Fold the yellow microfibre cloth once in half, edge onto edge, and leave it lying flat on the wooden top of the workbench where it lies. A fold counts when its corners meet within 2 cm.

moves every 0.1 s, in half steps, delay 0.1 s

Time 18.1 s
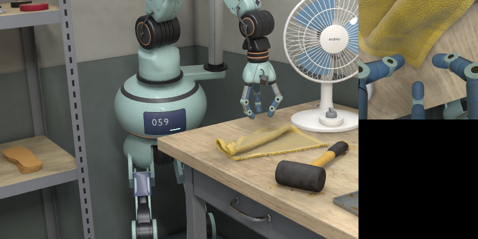C516 R553618658502600501411501547042t500471646i526515647m475514646e511494702

R504544502
R502538502498500502500
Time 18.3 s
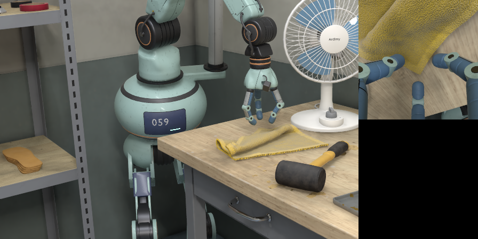C516 R553624658500600500411500545042t500471646i526515647m475514646e513497700

R500530500
R500520500
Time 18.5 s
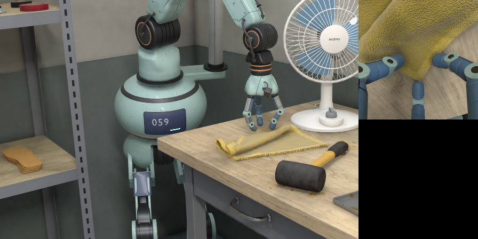C516 R553627659500600500411500545042t500471646i526515647m475514646e514498700

R500510500
hold
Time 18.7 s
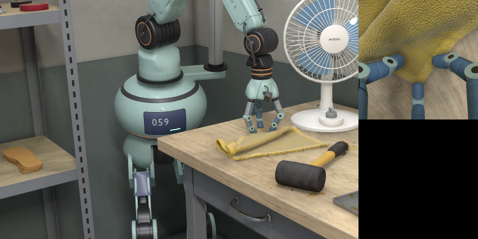C516 R554629658500600500411500545042t500471646i525515647m475514646e514499699

Rm500501501
Rt500499500
Rt500502500i497498500m503499500
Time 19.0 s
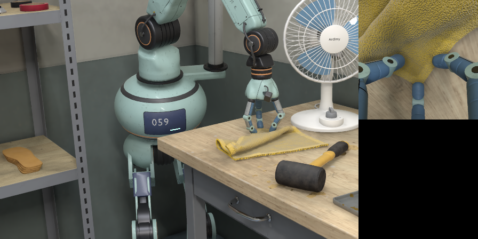C516 R554629658500600500411500545042t500471646i525515647m475514646e515499699

Rt500511497i486492495m513493495
R500506498t500522491i473484486m526485486
Rt500527486i468481478m532482479
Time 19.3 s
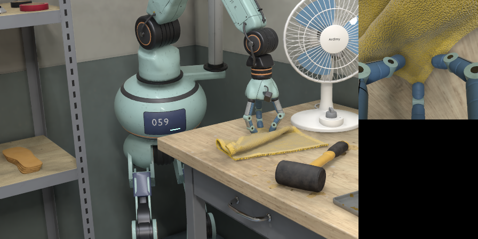C516 R554629658500600500411500545035t500474646i522513646m478513645e515499699

Rt500519491i478487486m522487487
Rt500510496i487493493m513493494
